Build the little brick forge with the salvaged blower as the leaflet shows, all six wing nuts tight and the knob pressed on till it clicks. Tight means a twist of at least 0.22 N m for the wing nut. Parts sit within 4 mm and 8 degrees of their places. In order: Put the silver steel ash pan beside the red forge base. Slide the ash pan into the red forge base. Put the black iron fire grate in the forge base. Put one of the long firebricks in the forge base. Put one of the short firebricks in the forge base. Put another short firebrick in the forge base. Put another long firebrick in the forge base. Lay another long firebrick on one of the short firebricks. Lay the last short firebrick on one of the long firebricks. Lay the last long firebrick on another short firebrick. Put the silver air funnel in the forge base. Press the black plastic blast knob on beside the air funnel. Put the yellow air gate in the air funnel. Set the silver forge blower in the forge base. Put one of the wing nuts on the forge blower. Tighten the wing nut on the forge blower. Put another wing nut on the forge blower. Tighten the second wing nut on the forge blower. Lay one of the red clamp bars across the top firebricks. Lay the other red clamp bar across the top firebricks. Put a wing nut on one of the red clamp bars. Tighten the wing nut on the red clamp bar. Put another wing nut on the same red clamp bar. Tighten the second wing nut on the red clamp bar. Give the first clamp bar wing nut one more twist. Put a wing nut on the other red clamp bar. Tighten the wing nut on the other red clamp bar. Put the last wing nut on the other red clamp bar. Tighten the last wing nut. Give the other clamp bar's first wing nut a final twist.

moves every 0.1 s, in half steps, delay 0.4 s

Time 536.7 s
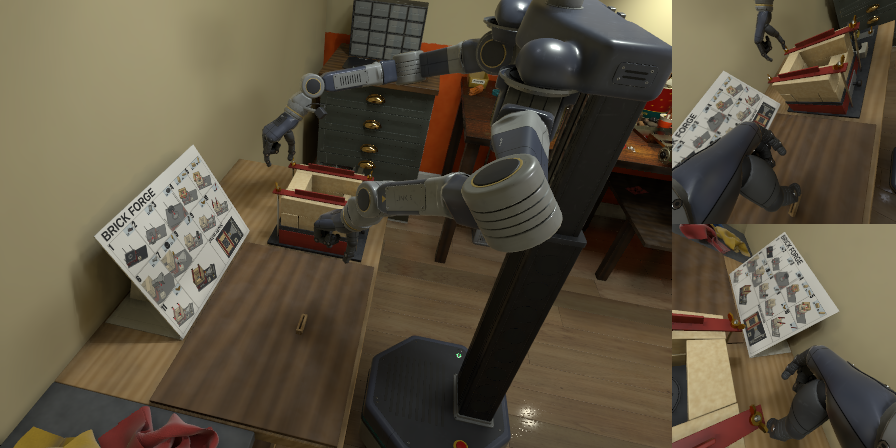C536 R470661544500600500416500446041t510504624i515577626m506543574r490540566l478539560e564597584 L513659442500600500561500421028t515483624i515423625m506456574r490460566l478461559e558568361

R502498496t505509501
Rt503507500
Rt501505500
hold
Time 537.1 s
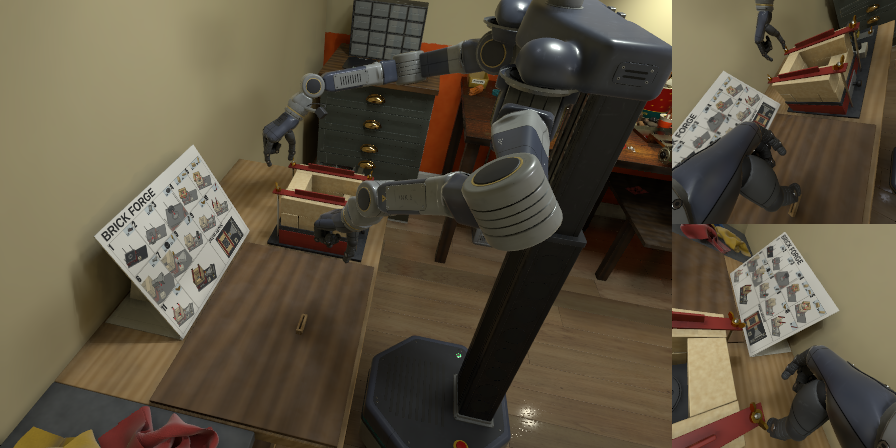C536 R470661545500600500416500446038t512507624i515577626m506543574r490540566l478539560e564597584 L513659442500600500561500421028t515483624i515423625m506456574r490460566l478461559e558568361

hold
R506500502
R510500503
R513500507
R511498511
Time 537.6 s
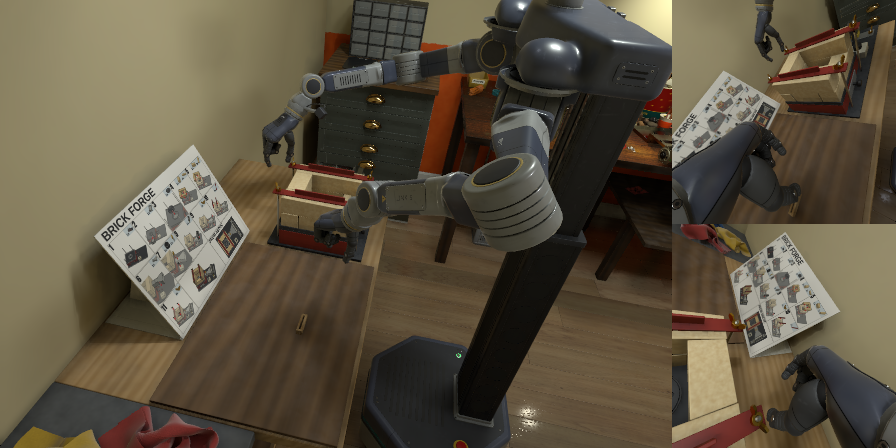C536 R470661544500600500416500446029t515516624i515577626m506543574r490540566l478539560e564597584 L513659442500600500561500421028t515483624i515423625m506456574r490460566l478461559e558568360

R513498511
R518500507
R524500502
R526500500t501494501
